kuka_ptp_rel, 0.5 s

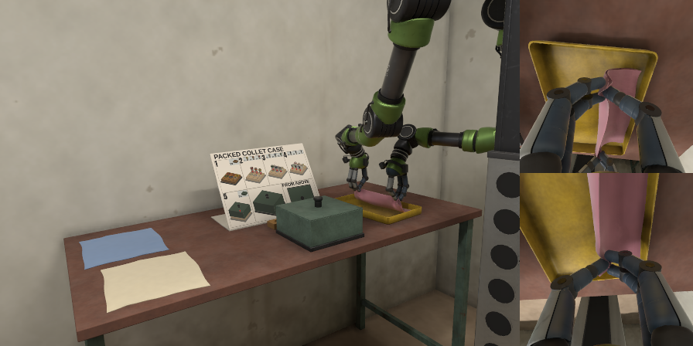R joints -14 -14 106 37 -82 103, 361 -87 70, -1 -3 -100, -2 -100 3, 0, tips 0 -5 142, 12 6 145, -12 7 145. L joints -27 26 57 37 -68 107, 556 -89 70, 0 3 -100, -2 -100 -3, 0, tips 0 3 141, 12 -9 144, -12 -7 144. Torso joints 804. Base. Camera -539 1105 474, 82 -53 -20, -55 -84 -4

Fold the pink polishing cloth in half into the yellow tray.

R: PTP_REL {A1 -5.16, A2 1.68, A3 -5.34, A4 -0.33, A5 6.01, A6 1.98}
L: PTP_REL {A1 2.73, A2 -1.07, A3 -2.28, A4 1.29, A5 1.01, A6 -4.53}
